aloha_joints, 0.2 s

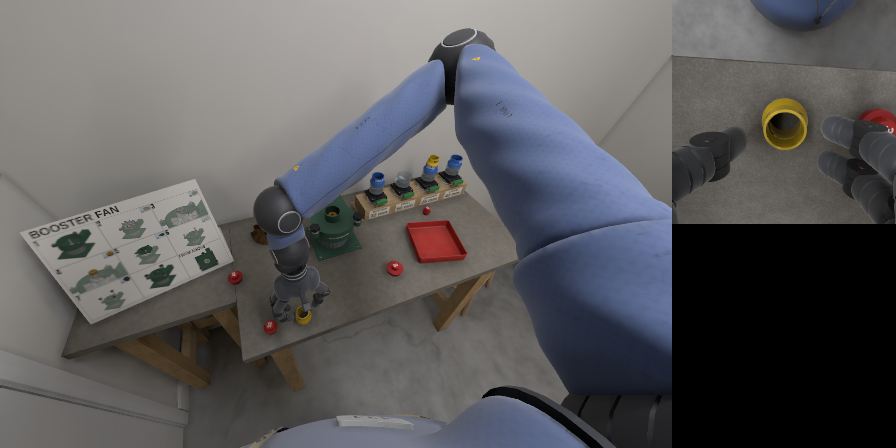R joints 99 13 -114 132 -67 -8 104, 461 28 871, 0 1 -100, -20 98 1, 56, tips 0 -40 176, 15 38 178, -15 38 178. Torso joints 721. Base. Camera 136 -16 1537, 68 -11 -73, -16 -99 0
[1.728, 0.227, -1.997, 2.298, -1.172, -0.145, 1.813, 0.37, 0.000, -0.040, 0.176, 0.015, 0.038, 0.178, -0.015, 0.038, 0.178, 0.721, 0.000, 0.000, 0.000]

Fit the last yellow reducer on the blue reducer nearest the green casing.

[1.717, 0.228, -2.005, 2.296, -1.171, -0.159, 1.808, 0.37, 0.000, -0.040, 0.176, 0.015, 0.038, 0.178, -0.015, 0.038, 0.178, 0.721, 0.000, 0.000, 0.000]
